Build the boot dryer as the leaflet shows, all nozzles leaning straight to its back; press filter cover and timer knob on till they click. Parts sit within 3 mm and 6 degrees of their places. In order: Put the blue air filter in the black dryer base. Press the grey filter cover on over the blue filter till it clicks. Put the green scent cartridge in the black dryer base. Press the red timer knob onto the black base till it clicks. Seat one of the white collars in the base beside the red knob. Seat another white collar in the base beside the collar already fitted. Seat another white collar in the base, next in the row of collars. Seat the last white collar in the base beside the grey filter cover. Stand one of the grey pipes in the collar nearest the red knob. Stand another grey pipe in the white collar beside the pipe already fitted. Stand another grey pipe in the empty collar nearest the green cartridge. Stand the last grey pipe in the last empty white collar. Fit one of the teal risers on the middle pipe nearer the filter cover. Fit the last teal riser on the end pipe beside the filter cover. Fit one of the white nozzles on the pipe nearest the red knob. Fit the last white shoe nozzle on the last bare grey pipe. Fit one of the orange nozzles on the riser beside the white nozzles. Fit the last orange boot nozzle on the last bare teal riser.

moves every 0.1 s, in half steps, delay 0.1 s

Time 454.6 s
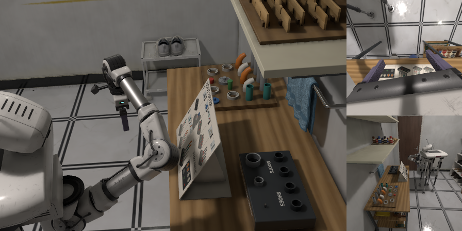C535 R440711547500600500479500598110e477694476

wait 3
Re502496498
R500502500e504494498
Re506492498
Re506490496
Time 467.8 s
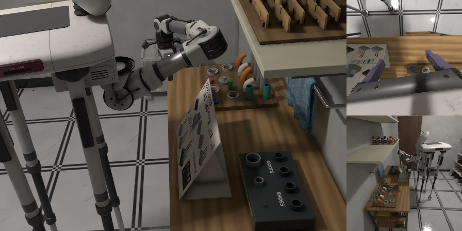C535 R482711634500600501478499598110e522640551

B535543500
B533541500
B532540500
B530538500
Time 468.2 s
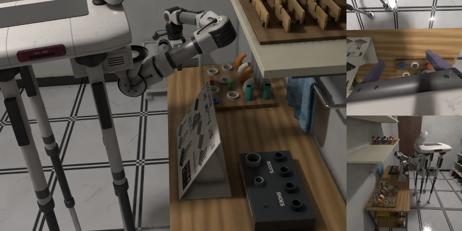C535 R492711654500600501478499598110e532640572

B529535500
B526532500
B524530499
B522527499
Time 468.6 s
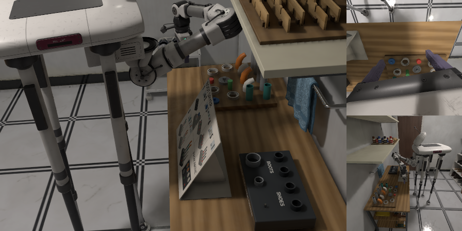C535 R500711671500600501478499598110e541640589

B519524500
B516521501
B514517500
B511514500
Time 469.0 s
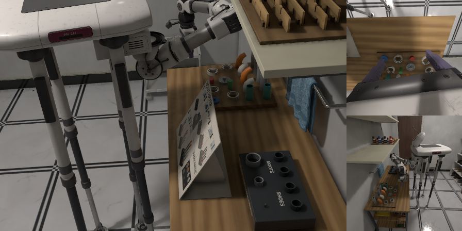C535 R506711682500600501478499598110e547640601

B508510500
B505506500
hold
hold
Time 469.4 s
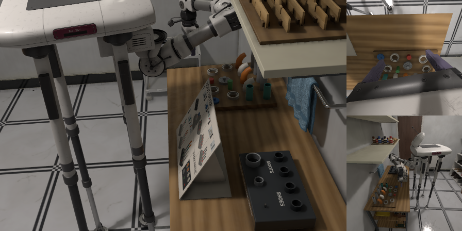C535 R508711687500600501478499598110e549640606

hold
hold
hold
R509514486500502500500e511524486
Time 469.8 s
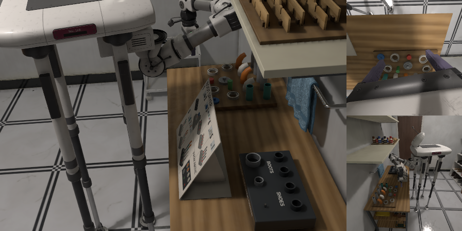C535 R508711686500600501478499598110e549640606

R519530471500504500460e525554471
R533548454500506500460e534586450
R542560442500508500460e523576433
R546570432500510500500
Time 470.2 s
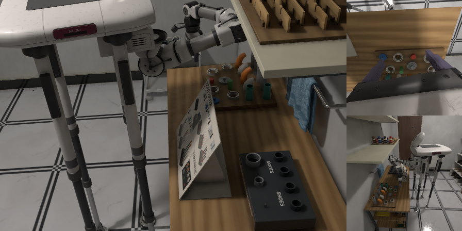C535 R513718679500600501481499598103e554650601

R546570430500512500460
R546570430500514500460
R548570433498514500463
R546572432498512500500e485528423
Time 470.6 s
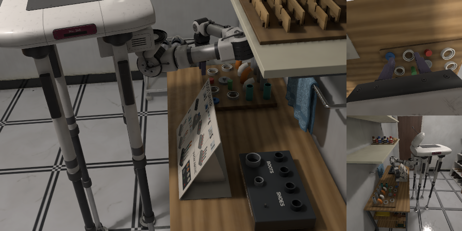C535 R523733665500600501490499600045e554660583

R546572434500512500500e480528426
R540568439500510500500e479528430
R534560450500506500500e482526445
R522548468
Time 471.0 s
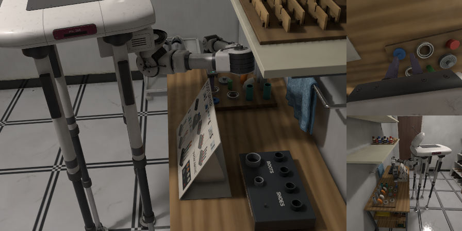C535 R532748651499600501498499600030e551667567

R512534484498502498500
R505520495
hold
hold
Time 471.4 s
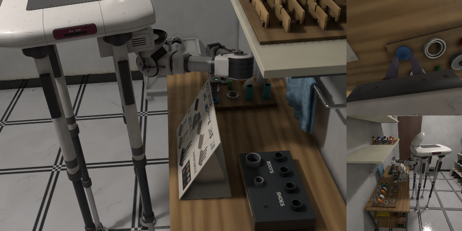C535 R534755648500600500499500600030e549670563

hold
R500514498
R501530496500502500470
R501534496
R502528498
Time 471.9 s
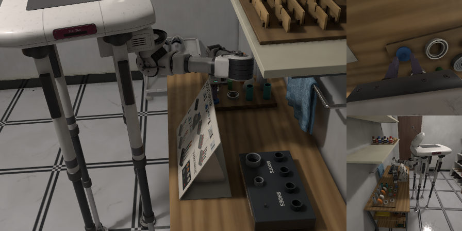C535 R534757648500600500500500600030e550672563

R500516500
R500506500
hold
hold
